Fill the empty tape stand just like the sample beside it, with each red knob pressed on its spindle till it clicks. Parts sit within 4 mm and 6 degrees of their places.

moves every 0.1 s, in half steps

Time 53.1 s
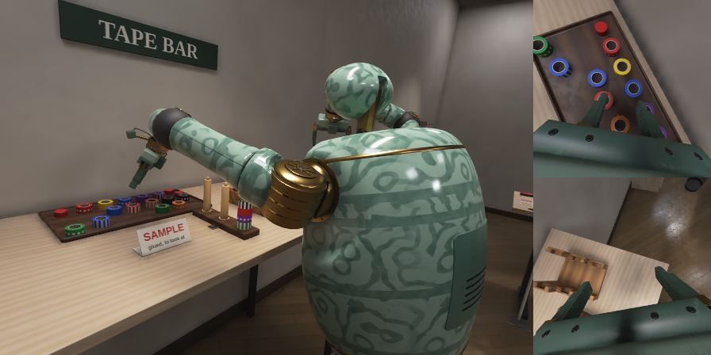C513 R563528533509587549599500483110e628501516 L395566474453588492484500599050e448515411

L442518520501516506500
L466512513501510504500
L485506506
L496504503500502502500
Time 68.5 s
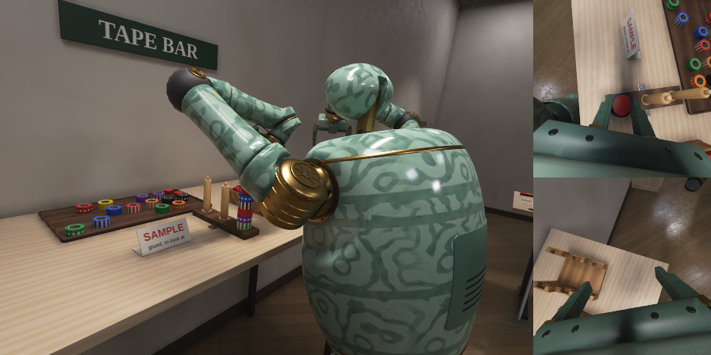C513 R563528533508587549599500483110e628501516 L489554437456586475450500587031e457493406

L498514500
L498516498
hold
L495516497
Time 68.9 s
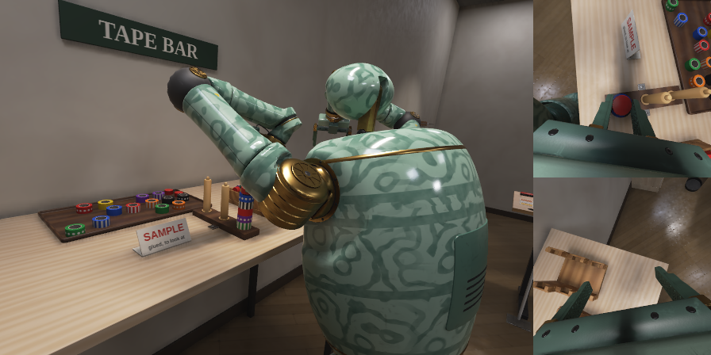C513 R563528533508587549599500483110e628501516 L489554437456586476450499587031e457493407

hold
hold
L498510498
L498506500
L500500500
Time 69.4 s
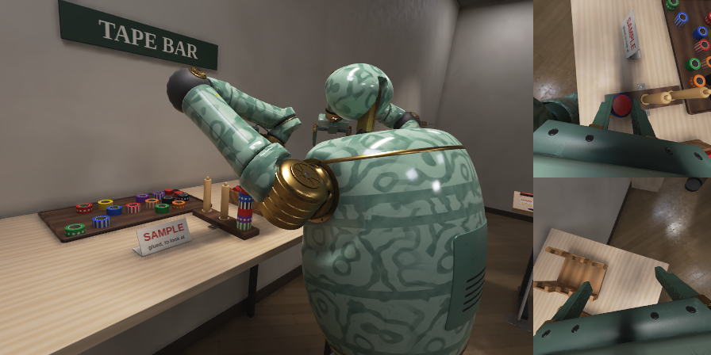C513 R563528533509587549599500483110e628501516 L489554438456586475450500587031e457493406

L500494498
L502490498
L502488500
L502490500
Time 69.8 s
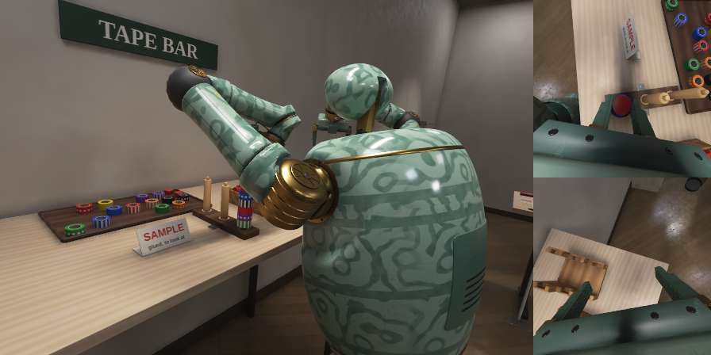C513 R563528533509587549599500483110e628501516 L488552438456587475451500587031e457492406

hold
hold
hold
L502504498
L502508498
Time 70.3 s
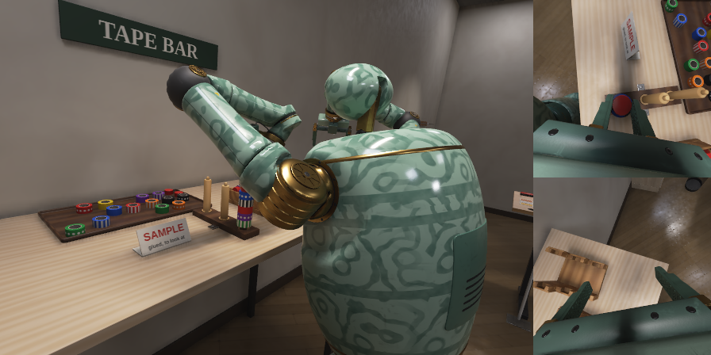C513 R563528533509587549599500483110e628501516 L489553437456587476450499587031e457492406

L502508500
L500504500500500500515
hold
hold
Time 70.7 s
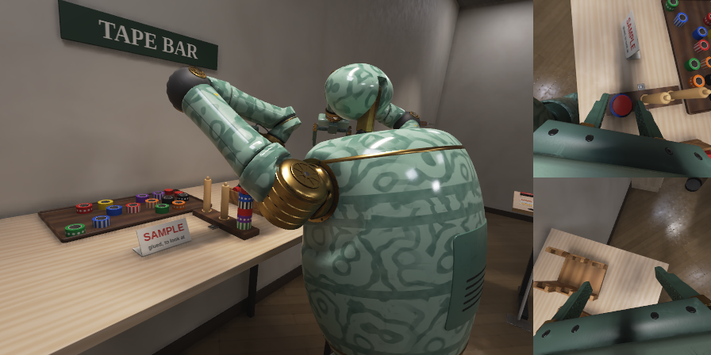C513 R563528533509587549599500483110e628501516 L488554438456587476450499587046e457493406

hold
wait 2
R490504485493488497500 L504482499
R477510467485474494460e490492499 L502462498
R455516440475452494460e479500507 L481446480
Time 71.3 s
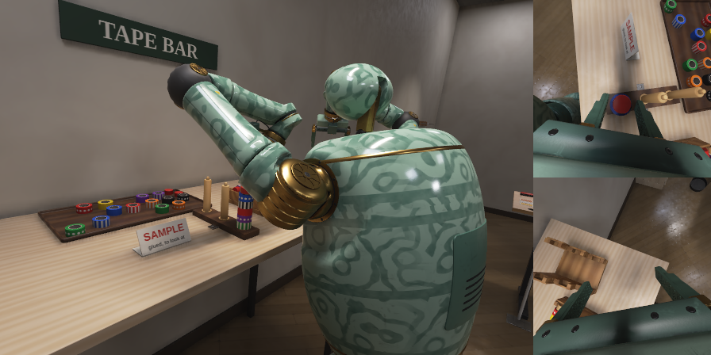C513 R561530530506589545600497492110e627501516 L489550438456587476451499587046e458490405

R437522416467434493460 L455442456
R425530402463420495476 L428460434
R420530396464412499500 L414482421498500500500
R420530394467410507500 L414492421
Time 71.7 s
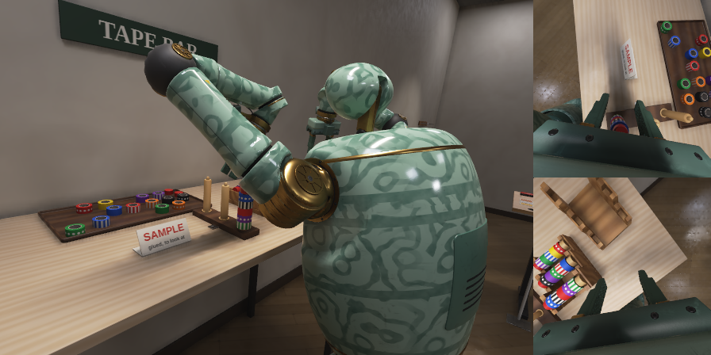C513 R546535511491597521588498547056e617505520 L475542425457587476450500587046e453486383

R420528392470408514500 L425494430
R420528392473408522500 L448496449
R420526392476408528500 L469498468
R420526394481410535500 L484498486
